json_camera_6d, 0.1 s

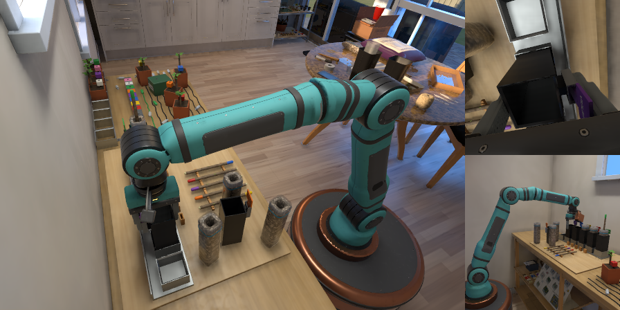R -186 160 661, -8 74 67, -92 20 -33, 78. Camera 1490, 8 -74 -67
{"arm": {"position": [-0.186, 0.160, 0.661], "rotation": [0.381, 0.641, -0.666, -0.921, 0.204, -0.331], "gripper": 0.078}}

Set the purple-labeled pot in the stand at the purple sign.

{"arm": {"position": [-0.186, 0.160, 0.662], "rotation": [0.381, 0.642, -0.666, -0.921, 0.206, -0.330], "gripper": 0.088}}
